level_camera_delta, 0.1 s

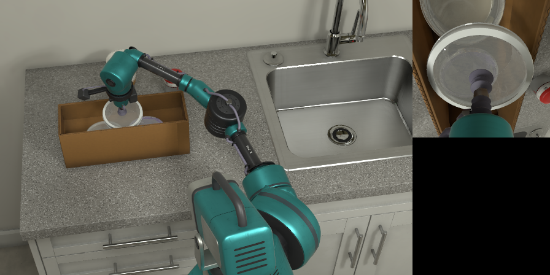R -228 1297 1292, -5 97 23, -38 -23 90, 0. Camera 1427, 0 73 68, 100 0 0

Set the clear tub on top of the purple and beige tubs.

R500504499503500500500
